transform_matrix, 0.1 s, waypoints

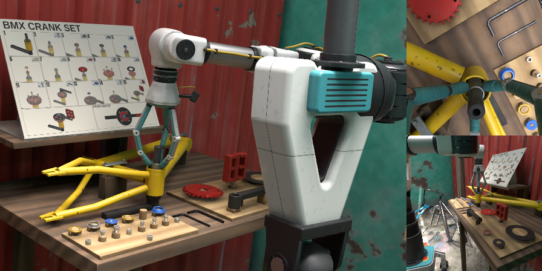R 550 -40 122, -1 1 -100, -64 76 1, 23, tips 0 -16 199, 16 10 199, -16 10 199. Base. Camera -675 800 531, 76 -61 -22, -60 -79 11
matrix: -0.764 -0.645 -0.010 0.550 -0.645 0.764 0.007 -0.040 0.003 0.012 -1.000 0.122; gripper: 0.023; thumb: 0.000 -0.016 0.199; index: 0.016 0.010 0.199; middle: -0.016 0.010 0.199
base: 0.000 0.000 0.000

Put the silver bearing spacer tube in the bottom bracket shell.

matrix: -0.764 -0.645 0.002 0.551 -0.645 0.764 -0.001 -0.040 -0.002 -0.002 -1.000 0.122; gripper: 0.033; thumb: 0.000 -0.023 0.199; index: 0.021 0.012 0.199; middle: -0.021 0.013 0.199
